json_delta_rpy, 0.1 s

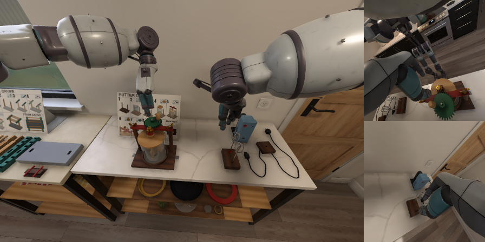R 551 -153 318, 0 1 -100, 70 -71 0, 10, tips 21 36 154, 23 80 155, 9 54 93. L 594 177 356, 1 1 -100, 98 22 1, 30, tips 21 -23 154, 22 -93 155, 9 -54 93. Base. Head 4 41. Camera 139 5 677, 76 5 -65, 6 -100 0

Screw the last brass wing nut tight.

{"left": {"position": {"x": -1.5, "y": 6.1, "z": 3.4}, "rotation": {"roll": -0.2, "pitch": -0.2, "yaw": 2.2}, "grip": 0.26}}
